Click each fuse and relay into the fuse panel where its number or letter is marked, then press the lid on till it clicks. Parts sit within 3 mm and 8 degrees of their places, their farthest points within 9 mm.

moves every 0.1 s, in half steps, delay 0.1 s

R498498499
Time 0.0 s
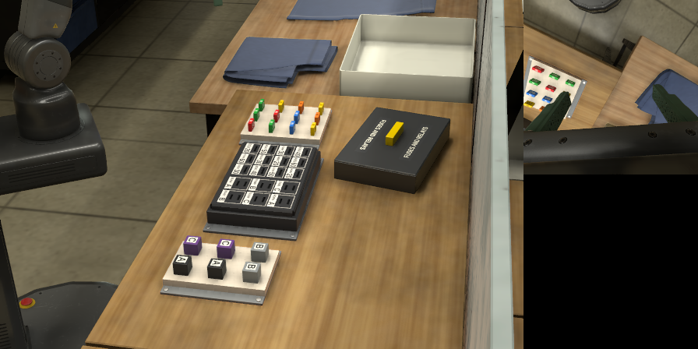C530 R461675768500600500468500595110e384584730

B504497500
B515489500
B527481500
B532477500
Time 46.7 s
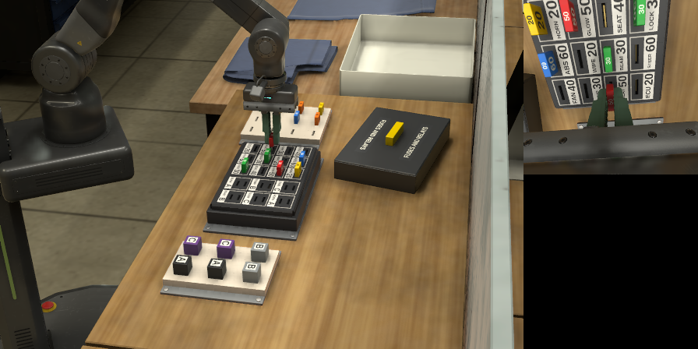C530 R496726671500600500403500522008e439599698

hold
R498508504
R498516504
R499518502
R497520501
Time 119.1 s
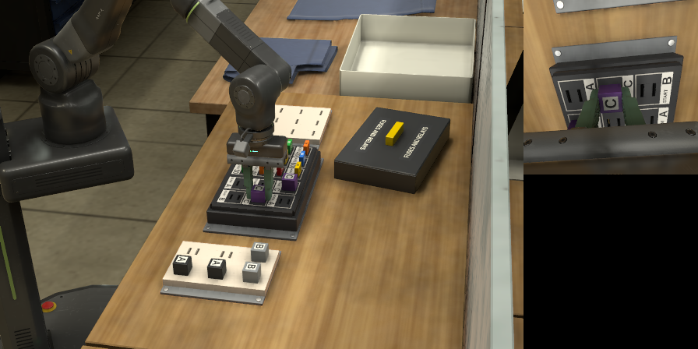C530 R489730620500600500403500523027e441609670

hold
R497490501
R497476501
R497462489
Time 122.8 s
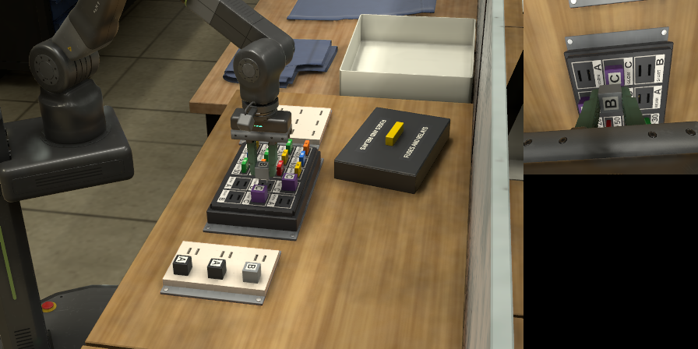C530 R491718625500600500403500523027e437604675

R499536538
R498532515
R500518504
hold
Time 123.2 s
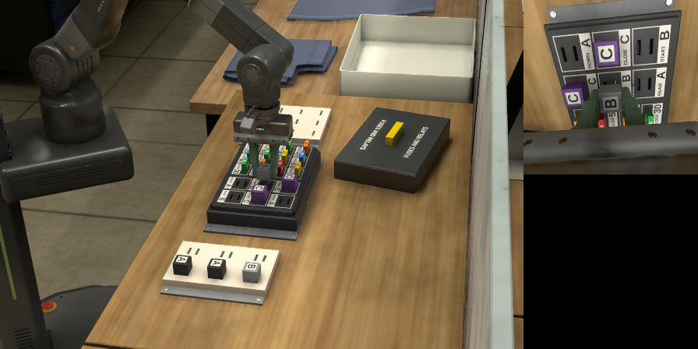C530 R492725633500600500403500523027e439604678

R497500501
hold
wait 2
R497506501
R497516501
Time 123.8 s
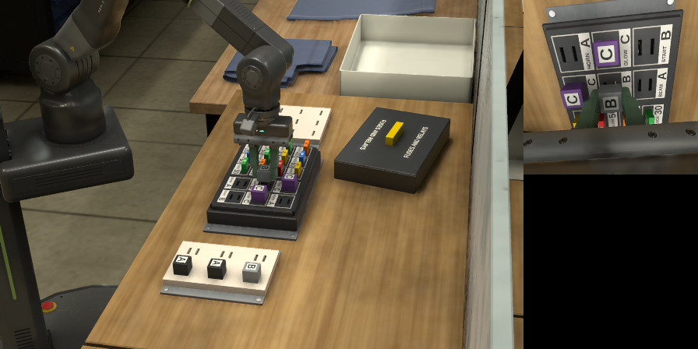C530 R492726633500600500403500523027e440605678

R497518501
R497518501
R497522501
R499524502
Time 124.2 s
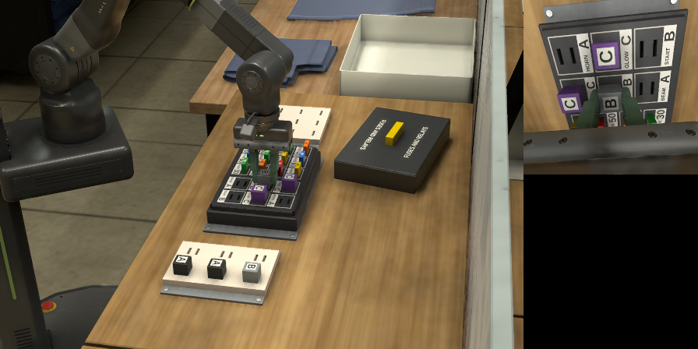C530 R492728633500600500403500523027e441606677

R499526502
R499530502
R499534502
R499536502
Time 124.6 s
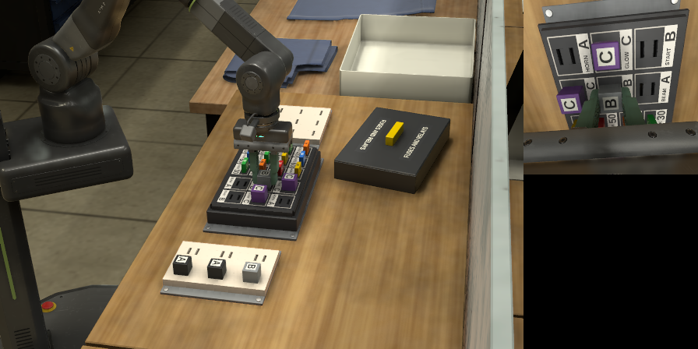C530 R492729633501600500403501523027e442606677

R499536502
hold
R499518502
R499500502
R499496502
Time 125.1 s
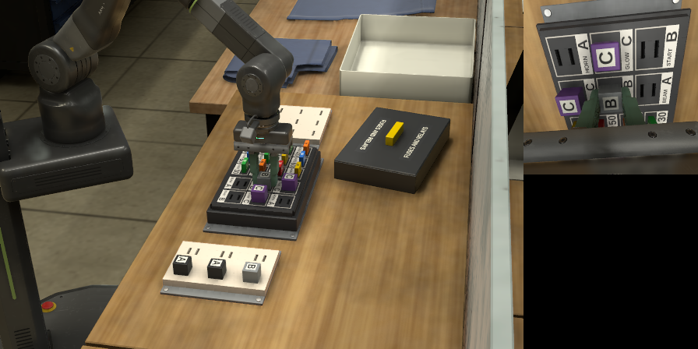C530 R492730633500600500403500523027e442607677

hold
hold
R499496502499500502512
hold
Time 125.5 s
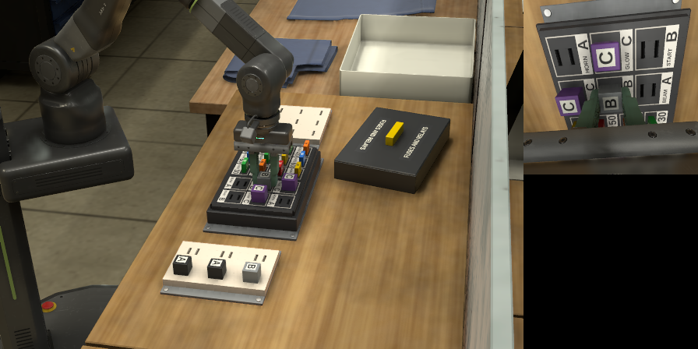C530 R492730633500600500403500523027e441607677

R497496501500500500500
hold
hold
hold
R499490502
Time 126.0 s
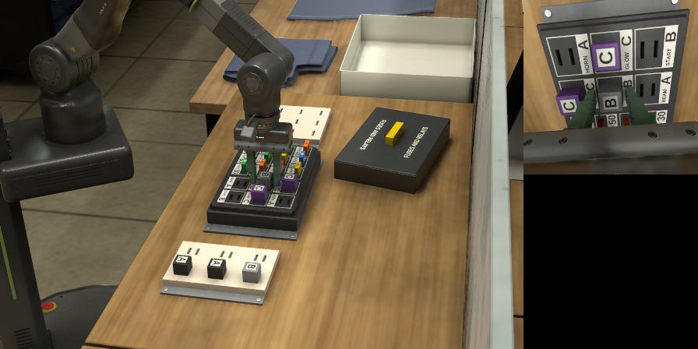C530 R492729633500600500403500523039e441606677

R499476502
R492460493
R484446480
R469450458
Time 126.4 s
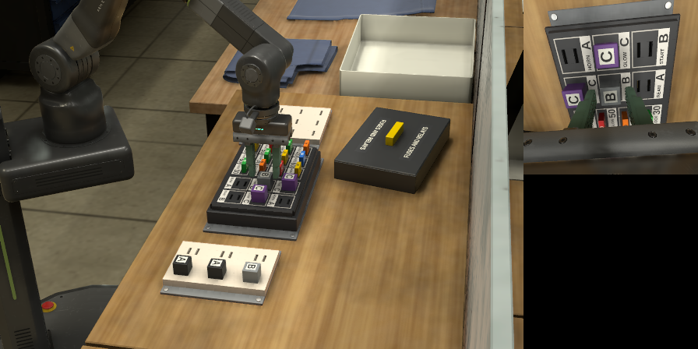C530 R491723631500600500403500523039e439604678

R454470431
R444490414
R440498410
R440498410
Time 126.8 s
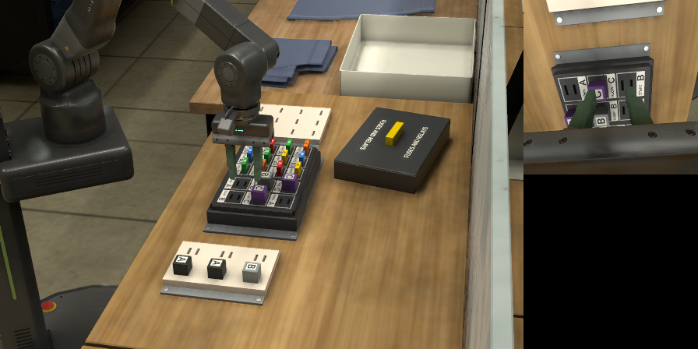C530 R481717615500600500403500523039e433602672

R442498411
R442500411
R442500411
R442504411
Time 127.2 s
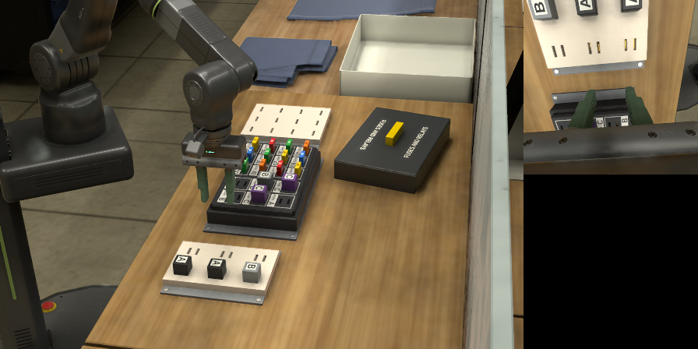C530 R468717595500600500403500523039e428605661

R442510411
R449530419
R457554433
R471568454
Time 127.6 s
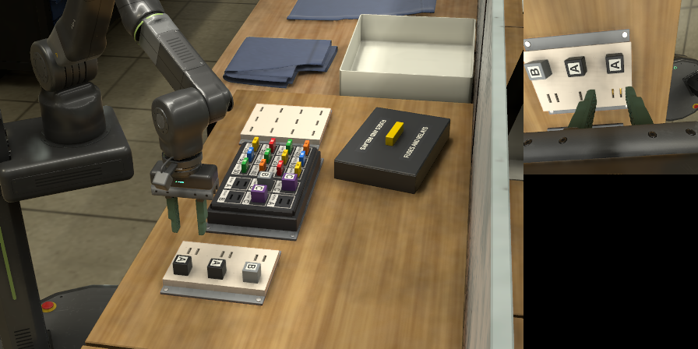C530 R456722576500600500403500523039e425612649

R484568480
R495552497
R501532503
R501516503
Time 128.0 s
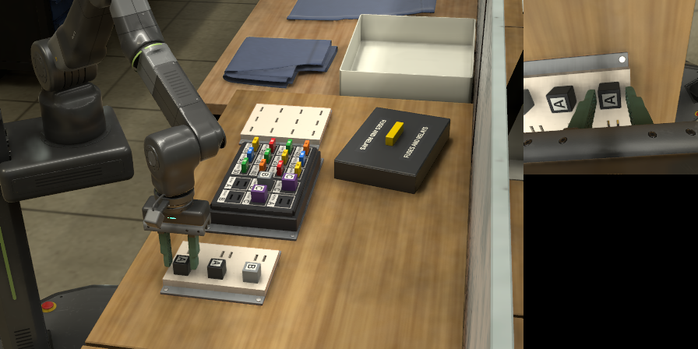C530 R453736571500600500403500523039e426620640

hold
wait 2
R499500502500500500461
hold
R499498502
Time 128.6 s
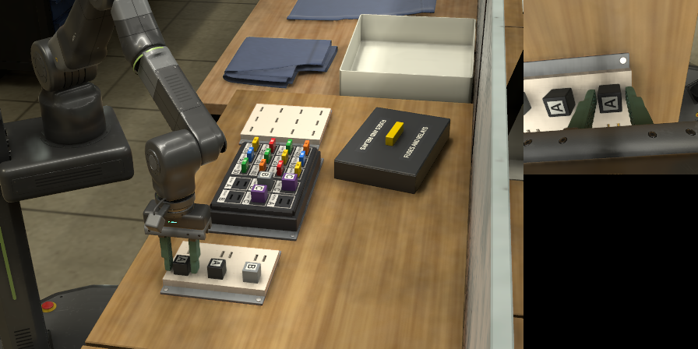C530 R453737571500600500403500523039e427621640

hold
hold
hold
R499490502
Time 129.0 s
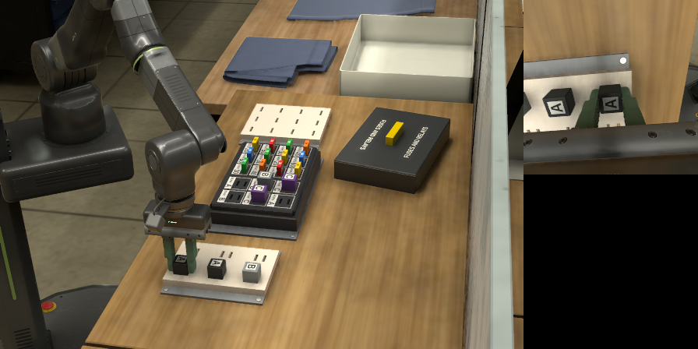C530 R453737571500600500403500523027e427621640

R499476502
R503458511
R509440525
R519438549
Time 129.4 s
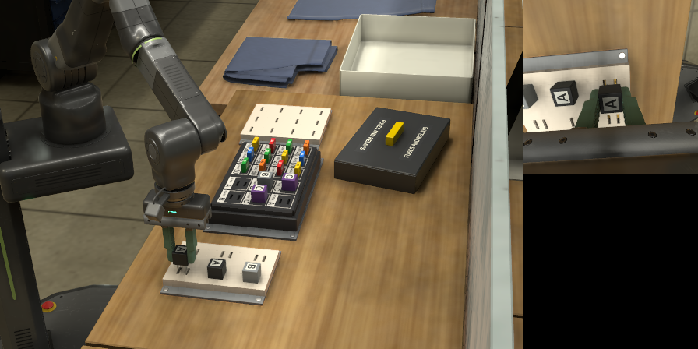C530 R454731573500600500403500523027e426618642

R529450576
R536466593
R539480599
R540492602
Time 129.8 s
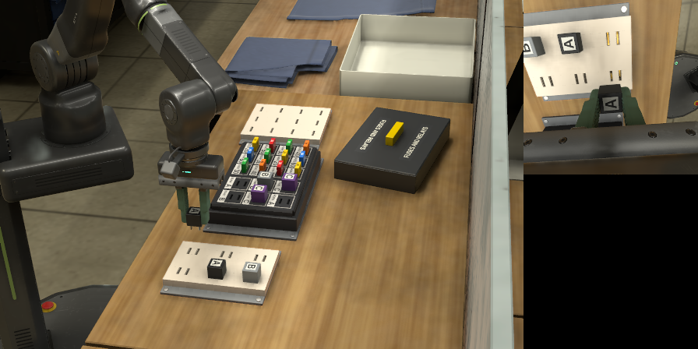C530 R461721590500600499403500523027e425608654

R541496603
R540498605
R539498604
R540500602
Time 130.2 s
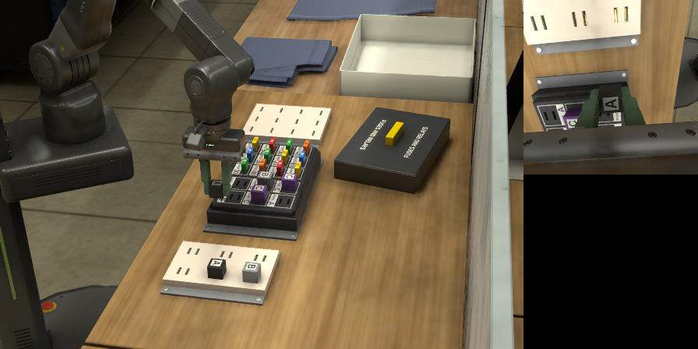C530 R470720613500600500403500523027e428602668

R540502602
R534508587
R522518563
R513524535
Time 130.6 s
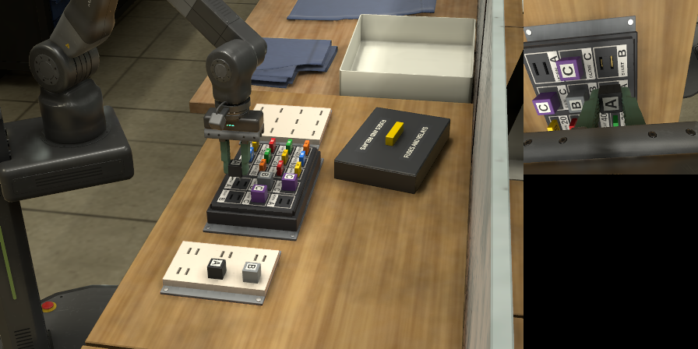C530 R478722633500600499403500523027e430599679

R504520514
R500512504
hold
hold
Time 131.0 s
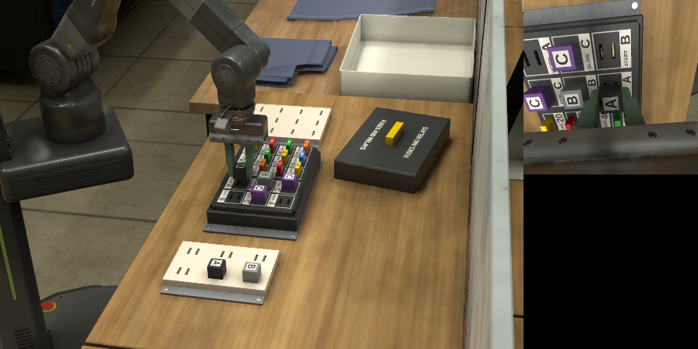C530 R479726636500600500403500523027e433600680

hold
R497498501
hold
R496498500
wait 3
R499506502
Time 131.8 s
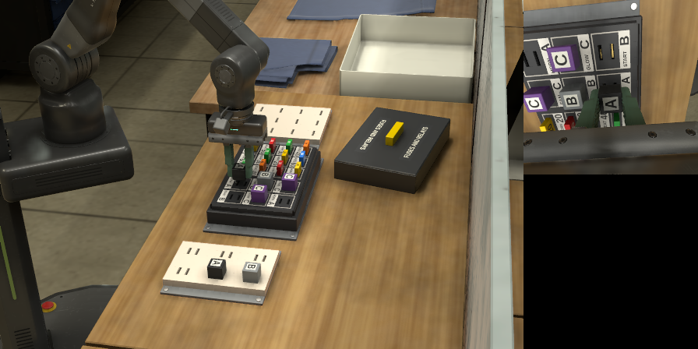C530 R479726636500600500403500523027e433600680

R499514502498500499500
R499518502
R499518502
R499522502
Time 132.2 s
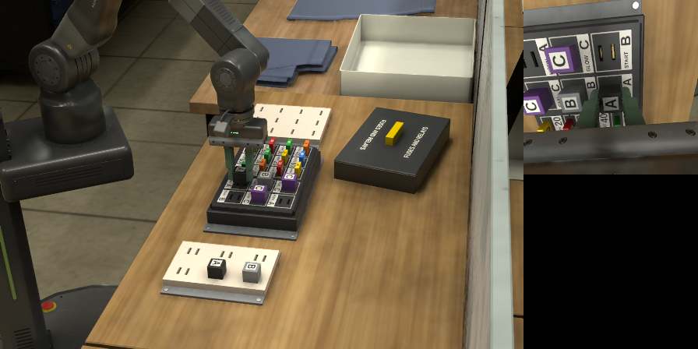C530 R479728636500600499403500523027e434601679

R499522502
R499526502
R499530502
R499532502
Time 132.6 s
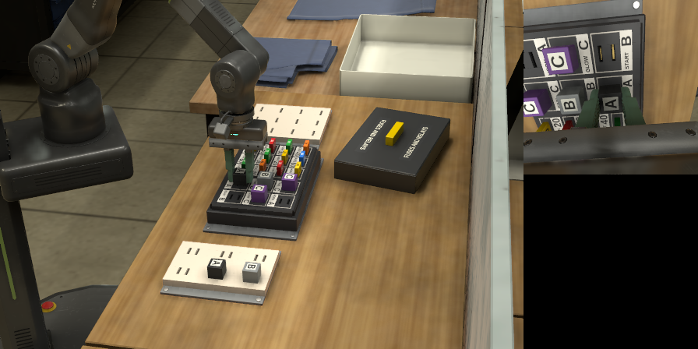C530 R479729636501600499403501523027e435601679

R499536502
R499538502
hold
R499516502
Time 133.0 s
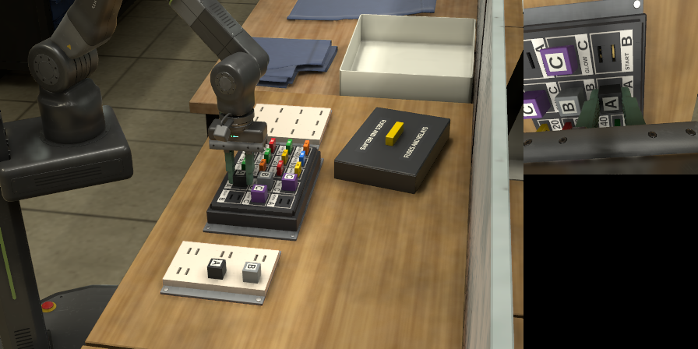C530 R479730636501600499403501523027e436602678

R499500502
R499496502
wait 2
R499496502500500500512
hold
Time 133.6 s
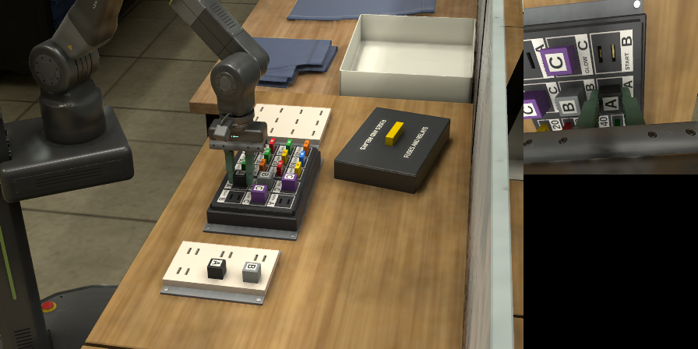C530 R479730636500600499403501523027e435601679

hold
hold
R496496503
hold
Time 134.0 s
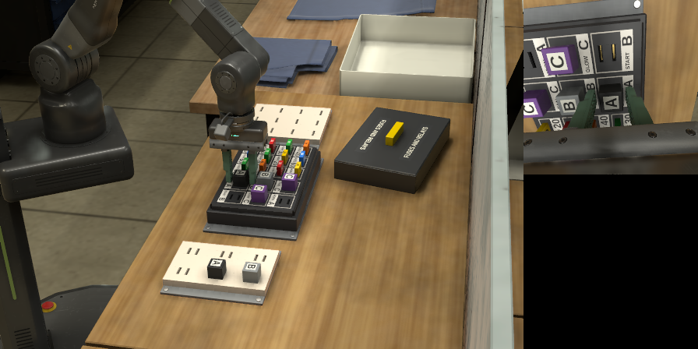C530 R479729636500600499403501523039e435601679

R497492501
R499480502
R497468489
R493460467
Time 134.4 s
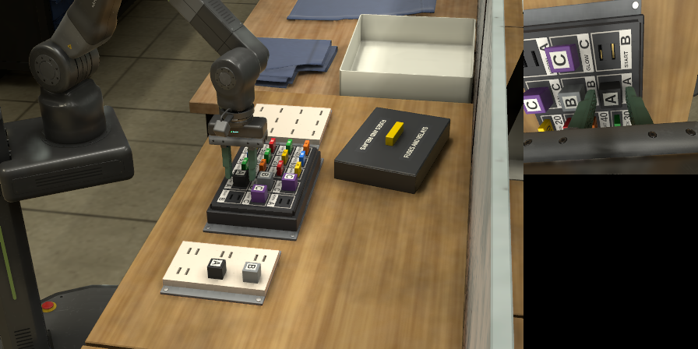C530 R479726635500600499403500522039e434600680

R489464441
R484480421
R484494409
R484498404
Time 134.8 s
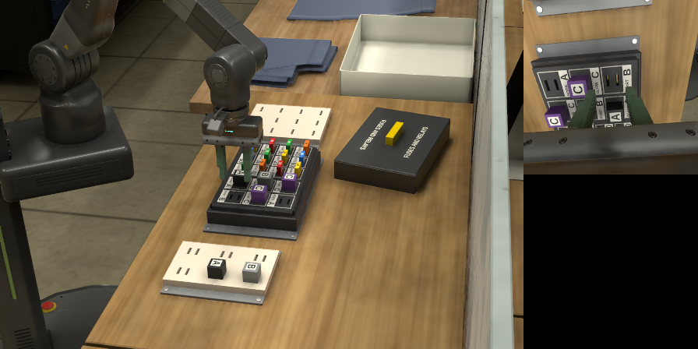C530 R477720621500600500403500523039e430600675

R484498404
R483498406
R483498406
R484500404
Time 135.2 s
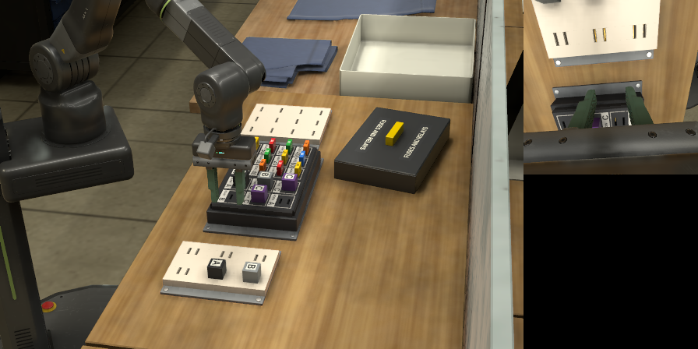C530 R474720599500600500403500522039e431606663

R486504405
R485510407
R486524414
R486542422
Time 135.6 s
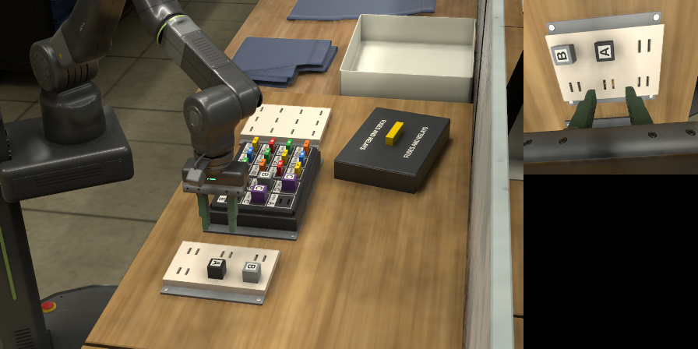C530 R470722578500600500403500523039e431615650

R490554444
R496556475
R500546496
R499530502
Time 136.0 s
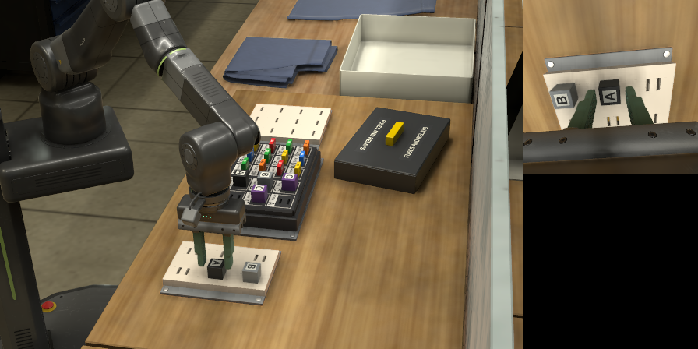C530 R469734568500600500403500523039e433626640

R499516502
hold
hold
hold
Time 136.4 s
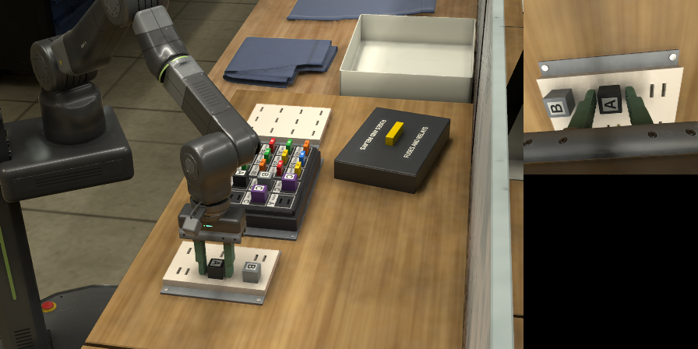C530 R469737567500600499403500523039e434629639

hold
hold
R501498503
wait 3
R499498502500500500461
hold
hold
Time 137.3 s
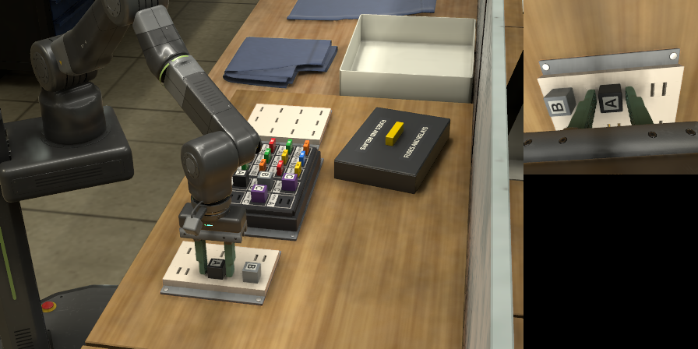C530 R469737568500600499403500523039e435629639

hold
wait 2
R499492502
R499478502
R502462508
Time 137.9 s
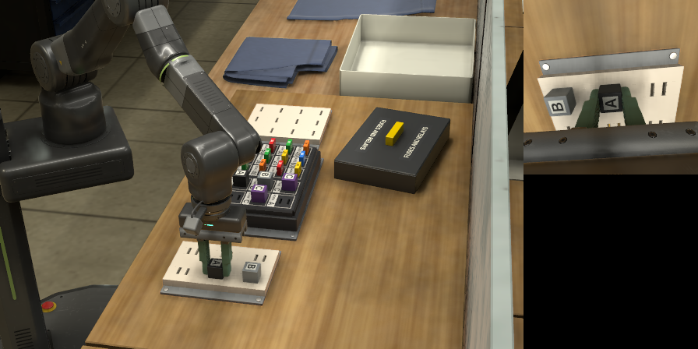C530 R469737568500600499403500523027e435628639

R507446516
R518442533
R534448555
R544462573
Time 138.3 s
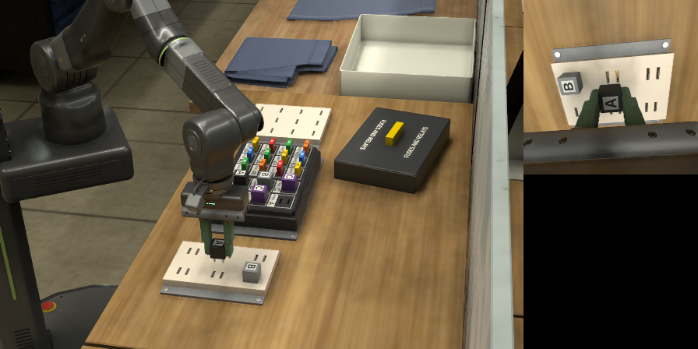C530 R471728570500600499403501523027e433622644

R548476579
R550486580
R551492581
R551496581
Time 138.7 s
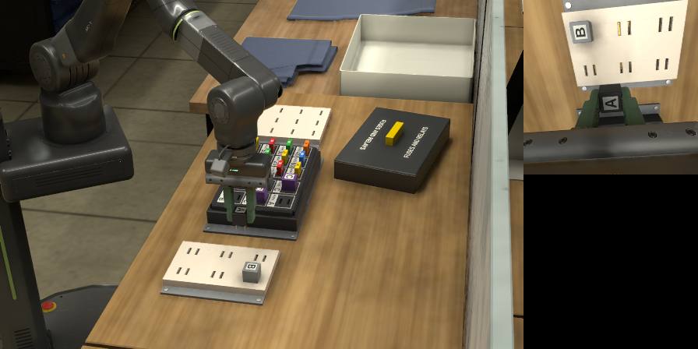C530 R482721588500600499403500523027e436615655

R551500581
R550500580
R550502580
R542510569502500501500
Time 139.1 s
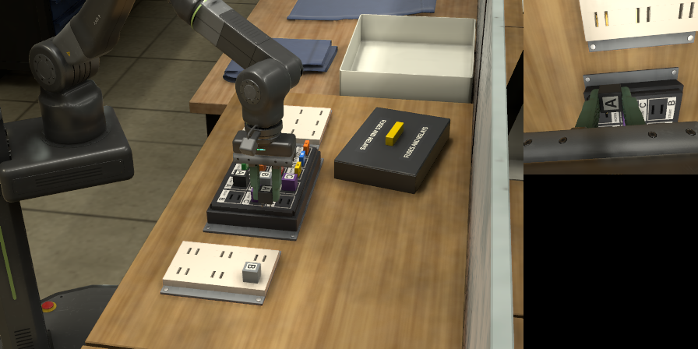C530 R494720606500600499403500523027e441612665

R528518548
R513522526
R503516511
R498508504
